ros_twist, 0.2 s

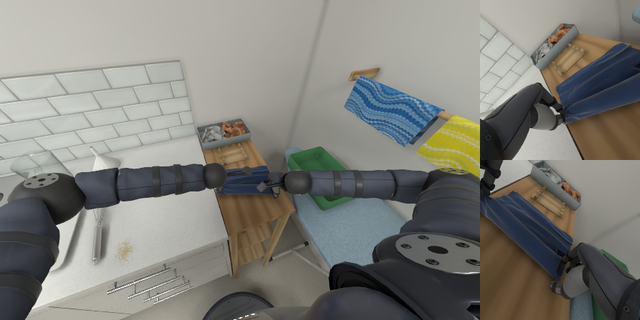R 446 -288 929, 0 0 -100, 98 -18 0, 18, tips 15 23 125, 15 70 126, 6 44 74, -10 40 66, -22 40 59. L 522 -89 961, 0 0 -100, -99 15 0, 0, tips 15 -39 125, 17 -52 126, 6 -45 63, -10 -43 56, -22 -42 51. Base. Head -20 46. Camera 126 -28 1511, 66 -24 -72, -34 -94 0

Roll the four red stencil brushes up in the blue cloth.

right_twist: {linear: {x: -0.001, y: -0.005, z: -0.007}, angular: {x: 0.00, y: 0.00, z: 0.00}}
right_gripper: {position: 0.019}
right_thumb: {thumb_x: 0.000, thumb_y: 0.000, thumb_z: 0.000}
right_index: {index_x: 0.000, index_y: 0.000, index_z: 0.000}
right_middle: {middle_x: 0.000, middle_y: 0.000, middle_z: 0.000}
right_ring: {ring_x: 0.000, ring_y: 0.000, ring_z: 0.000}
right_little: {little_x: 0.000, little_y: 0.000, little_z: 0.000}
left_twist: {linear: {x: 0.000, y: 0.000, z: 0.000}, angular: {x: 0.00, y: 0.00, z: 0.00}}
left_gripper: {position: 0.000}
left_thumb: {thumb_x: 0.000, thumb_y: 0.000, thumb_z: 0.000}
left_index: {index_x: 0.000, index_y: 0.000, index_z: 0.000}
left_middle: {middle_x: 0.000, middle_y: 0.000, middle_z: 0.000}
left_ring: {ring_x: 0.000, ring_y: 0.000, ring_z: 0.000}
left_little: {little_x: 0.000, little_y: 0.000, little_z: 0.000}
cmd_vel: {linear: {x: 0.000, y: 0.000}, angular: {z: 0.00}}
head: {pan: 0.00, tilt: 0.00}
